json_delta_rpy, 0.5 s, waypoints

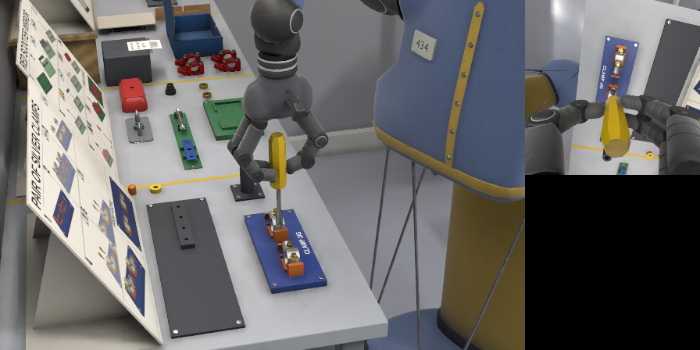R 551 19 137, 0 1 -100, 96 -29 -1, 20, tips 0 -22 158, 15 20 159, -15 20 160. Base. Camera 1287 977 813, -52 -70 -49, -80 60 -2

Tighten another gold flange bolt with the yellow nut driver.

{"arm": {"position": {"x": 0.3, "y": 1.3, "z": -0.7}, "rotation": {"roll": -0.4, "pitch": 0.4, "yaw": -55.1}, "grip": 0.03, "thumb": {"thumb_x": 0.0, "thumb_y": 3.5, "thumb_z": -1.0}, "index": {"index_x": 0.0, "index_y": -2.7, "index_z": -0.9}, "middle": {"middle_x": 0.0, "middle_y": -4.0, "middle_z": -1.0}}}
